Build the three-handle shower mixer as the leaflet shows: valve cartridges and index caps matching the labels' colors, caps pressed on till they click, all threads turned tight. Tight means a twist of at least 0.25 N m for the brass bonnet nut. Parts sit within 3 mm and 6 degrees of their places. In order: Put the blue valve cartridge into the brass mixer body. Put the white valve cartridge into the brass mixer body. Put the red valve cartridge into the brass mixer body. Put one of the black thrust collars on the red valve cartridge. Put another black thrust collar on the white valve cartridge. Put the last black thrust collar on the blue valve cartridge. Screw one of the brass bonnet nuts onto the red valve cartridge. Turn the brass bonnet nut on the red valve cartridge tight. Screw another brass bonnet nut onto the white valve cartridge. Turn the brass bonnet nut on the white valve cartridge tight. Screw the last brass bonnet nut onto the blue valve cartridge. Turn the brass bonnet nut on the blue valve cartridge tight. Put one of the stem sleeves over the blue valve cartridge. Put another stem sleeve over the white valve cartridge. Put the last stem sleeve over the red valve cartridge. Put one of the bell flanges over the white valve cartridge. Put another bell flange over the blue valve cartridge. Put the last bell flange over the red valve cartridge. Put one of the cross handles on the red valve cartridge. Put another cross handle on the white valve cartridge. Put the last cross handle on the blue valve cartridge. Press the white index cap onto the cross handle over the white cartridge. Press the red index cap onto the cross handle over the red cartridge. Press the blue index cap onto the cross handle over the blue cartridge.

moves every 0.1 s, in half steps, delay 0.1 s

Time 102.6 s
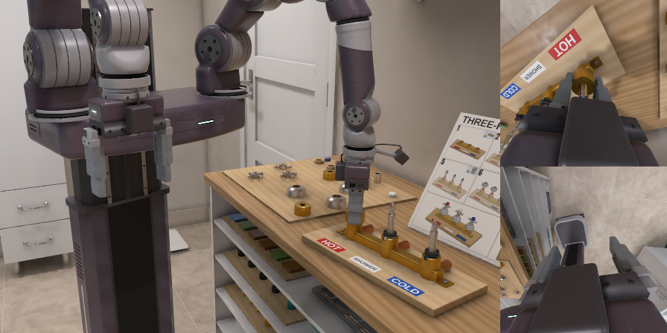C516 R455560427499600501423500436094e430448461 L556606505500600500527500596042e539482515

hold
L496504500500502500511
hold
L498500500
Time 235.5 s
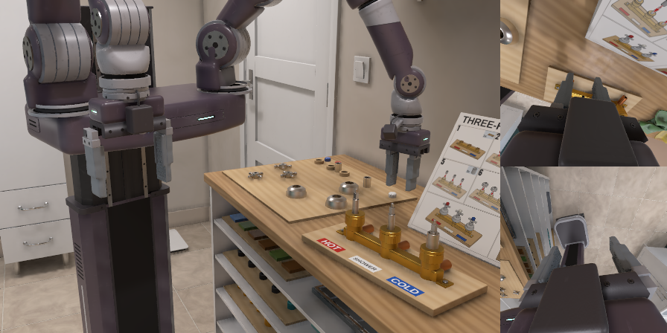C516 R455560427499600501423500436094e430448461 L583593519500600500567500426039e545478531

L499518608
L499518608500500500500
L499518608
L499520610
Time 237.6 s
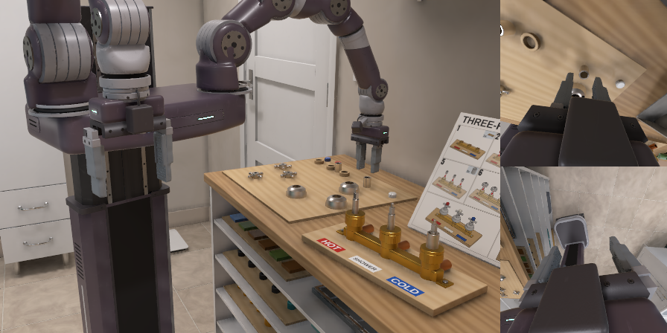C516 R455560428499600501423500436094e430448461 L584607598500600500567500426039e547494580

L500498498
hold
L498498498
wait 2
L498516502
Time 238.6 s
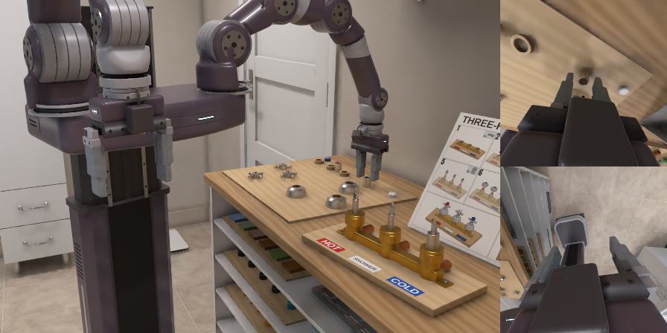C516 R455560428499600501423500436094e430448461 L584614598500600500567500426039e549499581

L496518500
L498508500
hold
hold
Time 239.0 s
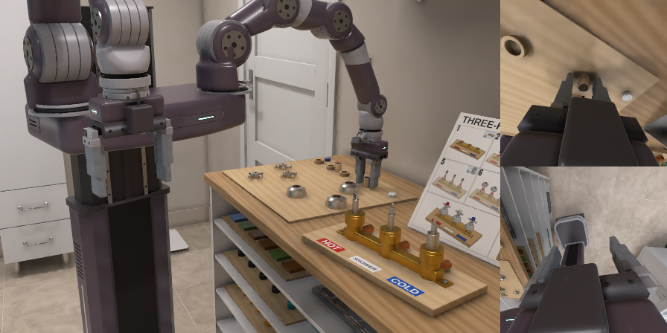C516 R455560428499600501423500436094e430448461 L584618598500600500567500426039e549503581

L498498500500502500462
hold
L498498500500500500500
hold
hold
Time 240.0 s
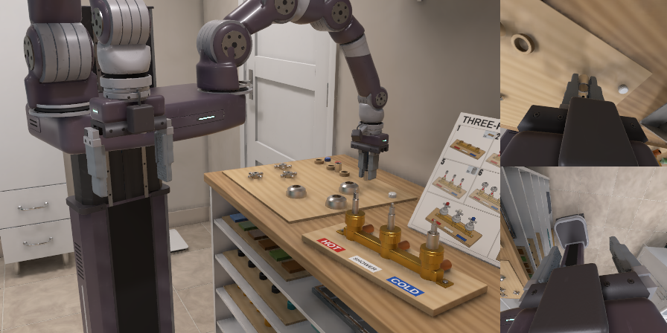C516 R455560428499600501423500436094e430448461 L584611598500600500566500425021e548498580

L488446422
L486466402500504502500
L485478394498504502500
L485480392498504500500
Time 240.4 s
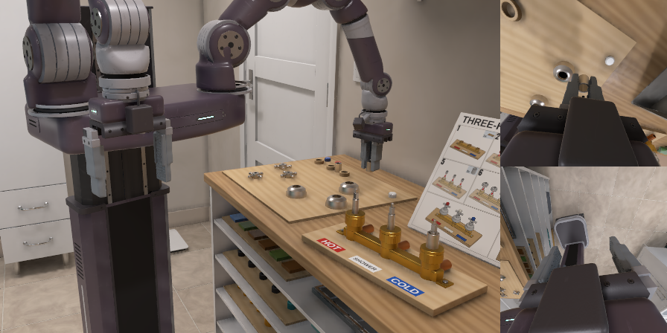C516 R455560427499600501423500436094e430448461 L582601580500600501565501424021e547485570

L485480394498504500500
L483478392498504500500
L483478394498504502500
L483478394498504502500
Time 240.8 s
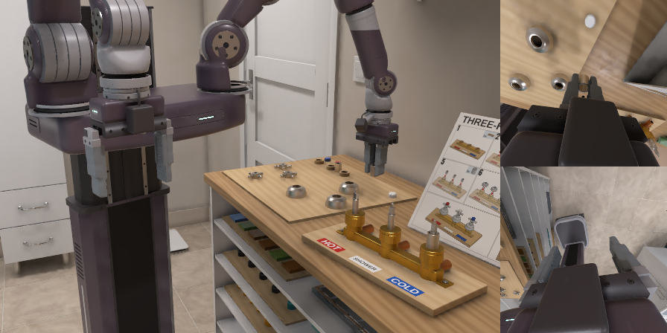C516 R455560427499600501423500436094e430448461 L579597558500600501563500422021e546479556

L485478392498504500500
L483480392498504500500
L483480394498504500500
L485478394498504500500
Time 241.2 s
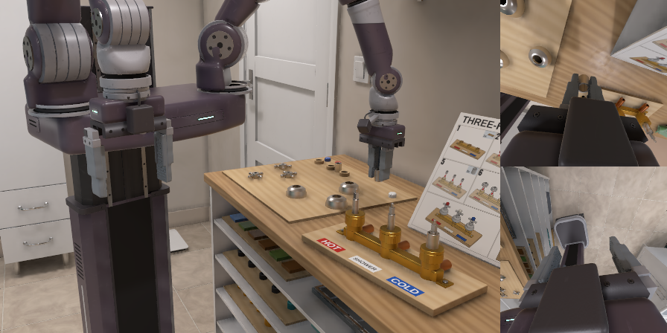C516 R455560427499600501423500436094e430448461 L576593535500600501560500420021e544475541

L485478394498506500500
L485480392
L485480392498504502500
L483480394498504502500
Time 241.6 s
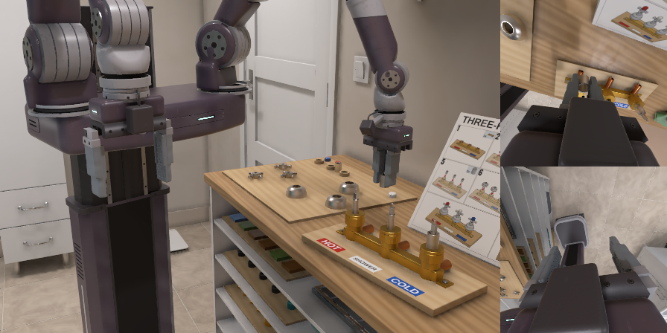C516 R455560427499600501423500436094e430448461 L573589512500600501558500418021e539472527

L484480400498504500500
L485482408
L490484423498504500500
L492486439
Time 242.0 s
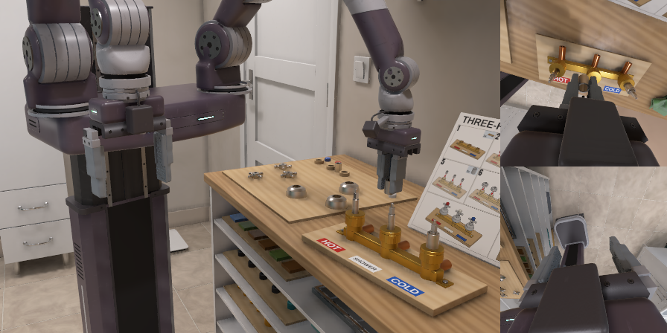C516 R455560427499600501423500436094e430448462 L570585492500600500556500417021e535472516

L492490455
L493492469
L496496483
hold
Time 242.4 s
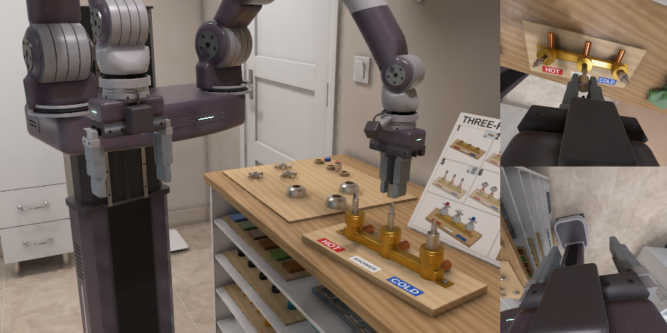C516 R455560427499600501423500436094e430448462 L569584483500600500555500416021e533473510

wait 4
L498498502
L498498504
hold
hold
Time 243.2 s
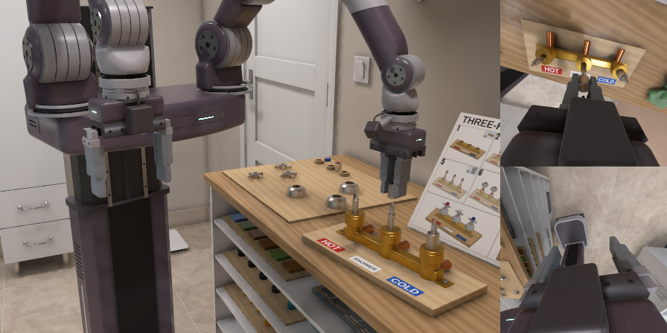C516 R455560427499600501423500436094e430448462 L569584483500600500555500416021e533473510

hold
L500504500
L500512500
L498522502
L498530502
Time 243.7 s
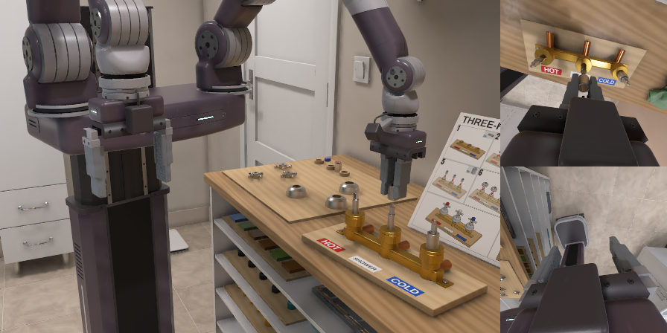C516 R455560427499600501423500436094e430448462 L569585483500600500555500416021e534474510

L498528502
L498520502
L498516502
L498514502
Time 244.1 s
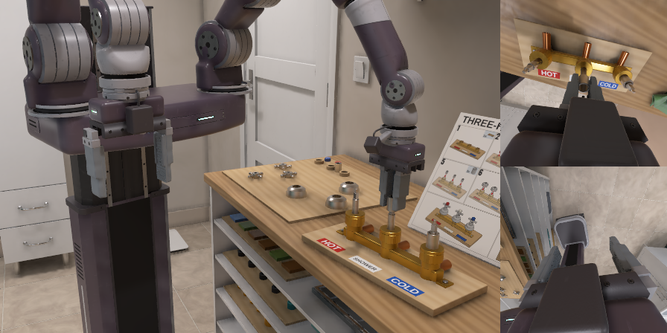C516 R455560427499600501423500436094e430448462 L569591483500600500555500416021e535478509

L498518502
L498522500
L498524500
L498526502
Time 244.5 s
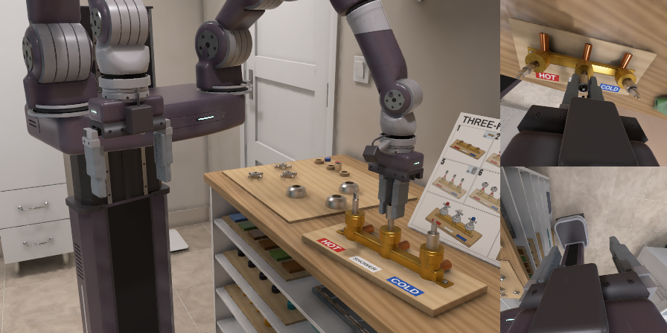C516 R455560427499600501423500436094e430448462 L569596483500600500555500416021e537482508

L498522502
L498514502
L498506502
hold
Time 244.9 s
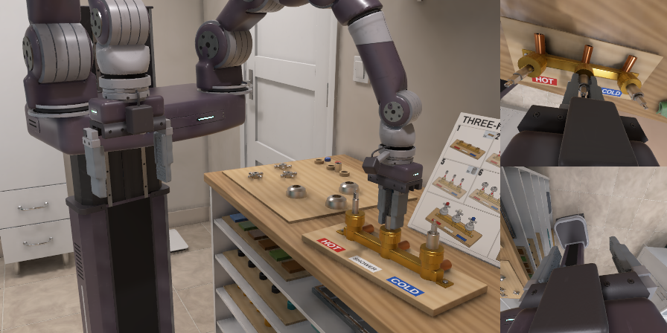C516 R455560427499600501423500436094e430448462 L569601483500600500555500416021e538485507

hold
L498500502502500500517
hold
hold
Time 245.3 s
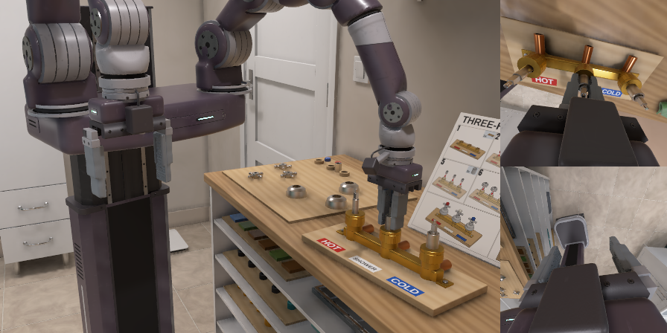C516 R455560427499600501423500436094e430448461 L569601483500600500555500416036e538486507

hold
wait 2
L500470500
L500442502
L499418512498498500500
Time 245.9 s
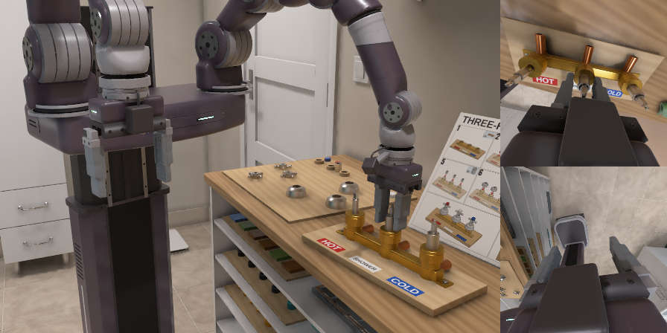C516 R455560427499600501423500436094e430448462 L569599483500600501555500416038e537484507

L497412530500492500500
L498440564500484500500
L499478594500476502500
L501500611502470502500
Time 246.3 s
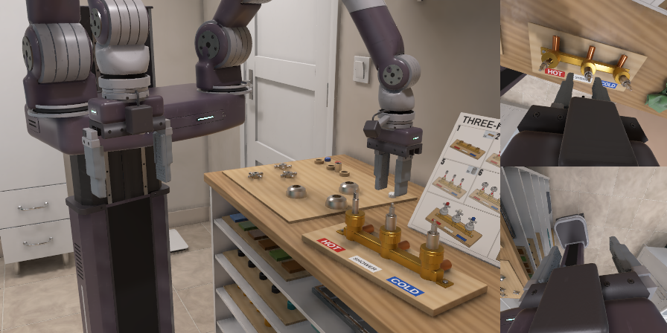C516 R455560427499600501423500436094e430448462 L569583490501600500560499420038e533471514

L501506615502468500500
L499508614502470500500
L497508614502470500500
L497508614502470500500
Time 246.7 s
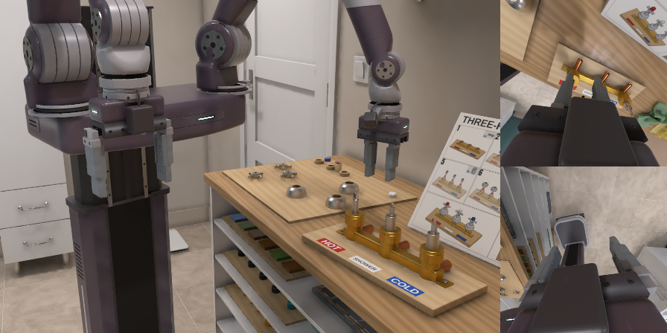C516 R455560427499600501423500436094e430448461 L569584513500600499575500434038e535468527

L499508614502468500500
L499508614502468500500
L499508614502470500500
L499510614502470498500
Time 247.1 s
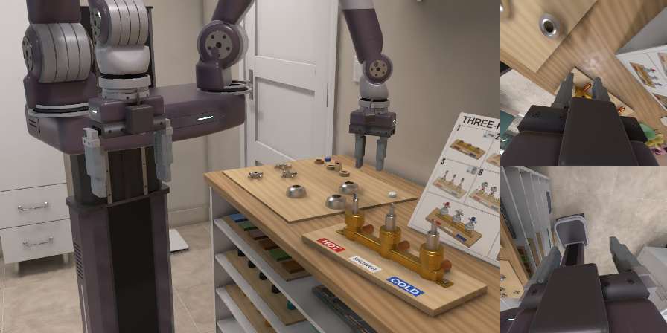C516 R455560427499600501423500436094e430448461 L569586537499600499588500453038e538467541

L497512612502470498500
L497516612502470500500
L499518612502470500500
L499520612502470500500
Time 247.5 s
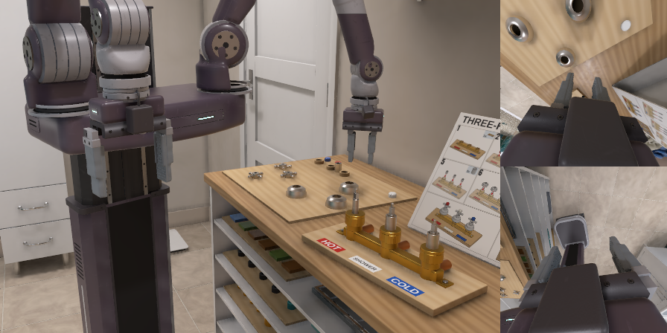C516 R455560427499600501423500436094e430448461 L569589561500600499596500473038e539470557

L499522610502468498500
L499524612504468498500
L497526610504470500500
L497526610502470500500
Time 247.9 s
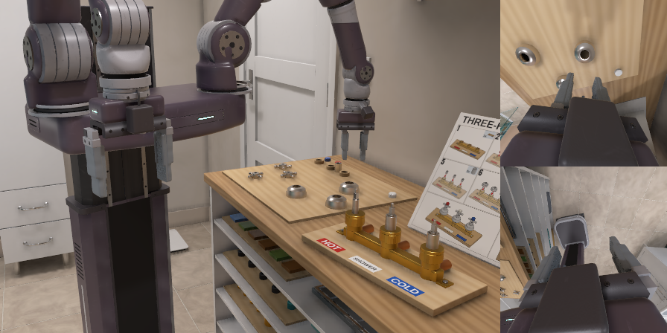C516 R455560428499600501423500436094e430448461 L570595585500600499600500496038e539476572

L499524610502470498500
L499524610502470498500
L497524610502470500500
L498524604502470500500
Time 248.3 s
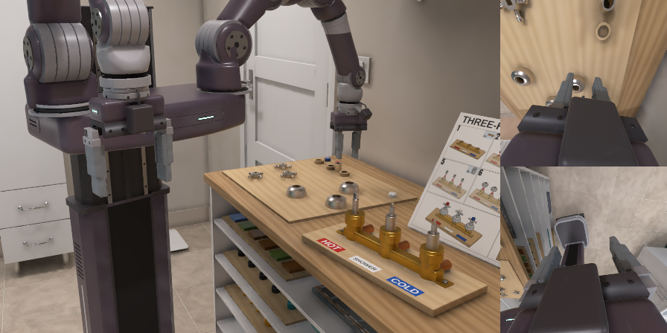C516 R455560428499600501423500436094e430448461 L570600608500600499598500518038e538485587

L498522596504472500500
L500518582504478498500
L499514568502482498500
L497510550502486500500
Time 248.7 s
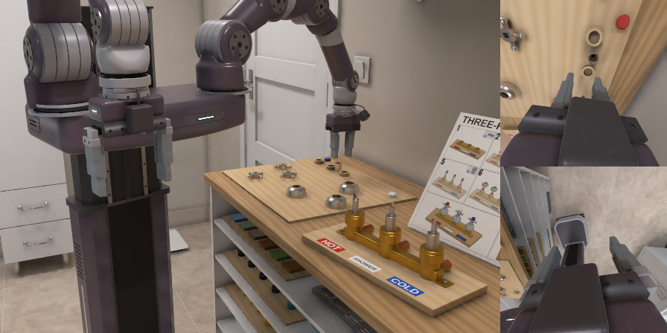C516 R455560428499600501423500436094e430448461 L570605628500600499593501536038e537495597

L497508532502490500500
L498504516
hold
hold
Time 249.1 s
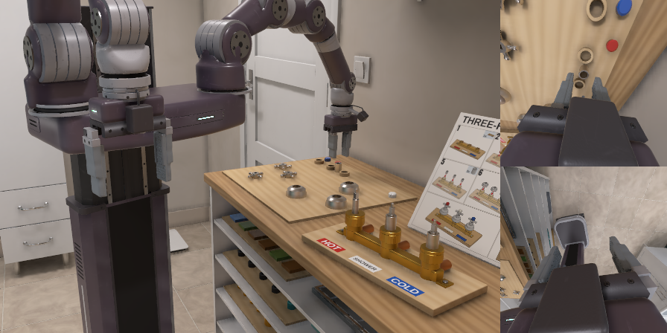C516 R455560428499600501423500436094e430448461 L570607636500600499590501543038e536500601

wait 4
L500498498
hold
L498496498
hold
L498502498
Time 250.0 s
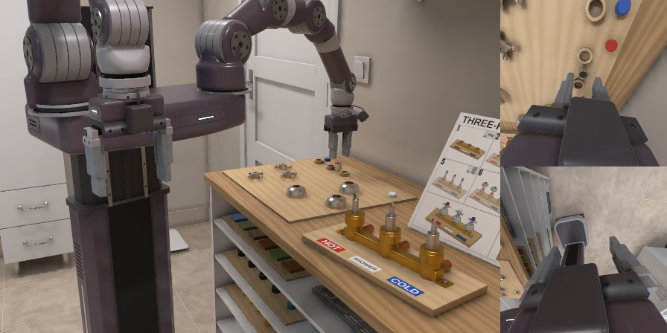C516 R455560428499600501423500436094e430448461 L570607636500600500590500543038e536500601

L496518498
L496534500
L496538500
L498534500
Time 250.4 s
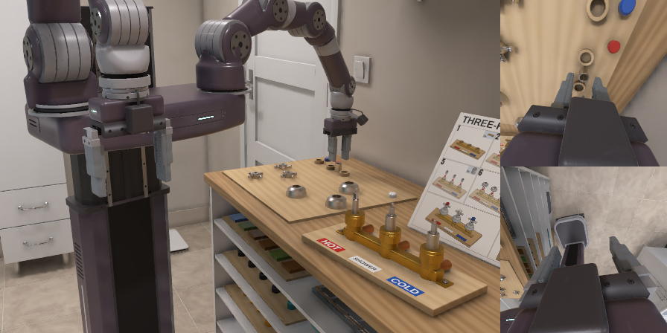C516 R455560428499600501423500436094e430448461 L570611636500600500590500543038e536503602

L498526500
L498518500
L498508500
hold
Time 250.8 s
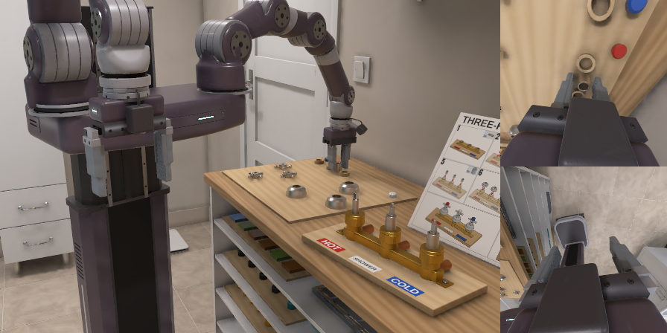C516 R455560428499600501423500436094e430448461 L570617636500600500590500543038e536509602

hold
L498498498500500500462
hold
hold
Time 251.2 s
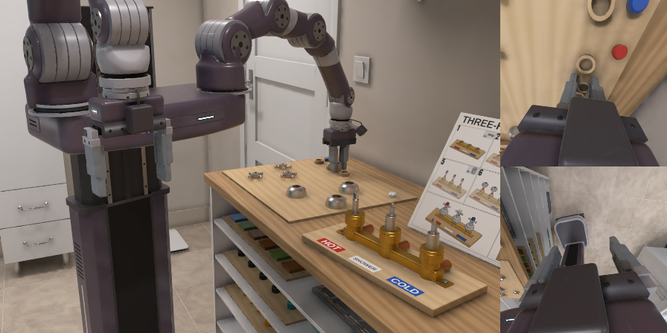C516 R455560428499600501423500436094e430448461 L570618636500600500590500543022e536509602

hold
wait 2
L500470500
L499442494
L495426469500510500500
